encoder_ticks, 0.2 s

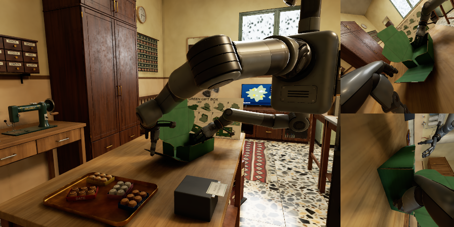R joints 1 23 -16 103 52 -46 -94, 585 -168 34, 73 -1 -69, 5 100 3, 4, tips 17 45 122, 25 65 123, 6 66 124, -14 67 121. L joints 22 86 -44 115 104 -21 -38, 541 273 131, 23 -16 -96, -60 75 -27, 96, tips 17 13 122, 29 -105 124, 6 -107 125, -18 -107 121. Torso joints 694. Camera -71 909 400, 62 -77 -15, -78 -63 -1
2063,2309,1871,3222,2642,1528,980,4,17,45,122,25,65,123,6,66,124,-14,67,121,2300,3021,1552,3353,3232,1811,1617,96,17,13,122,29,-105,124,6,-107,125,-18,-107,121,694

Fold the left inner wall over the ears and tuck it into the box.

2056,2310,1868,3206,2662,1560,934,1,22,75,105,24,51,119,6,57,121,-14,62,119,2215,2980,1640,3272,3391,1778,1448,96,17,13,122,29,-105,124,6,-107,125,-18,-107,121,693
